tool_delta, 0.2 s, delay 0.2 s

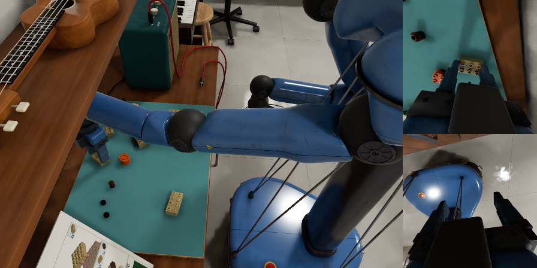R 199 873 761, 0 100 0, 8 0 100, 94. L -307 769 581, 2 100 -2, -79 3 62, 45. Base. Camera 1510, 1 76 65, 100 -1 0

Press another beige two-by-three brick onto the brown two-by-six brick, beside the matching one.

R500500500 L500500501500500501484 B500500500
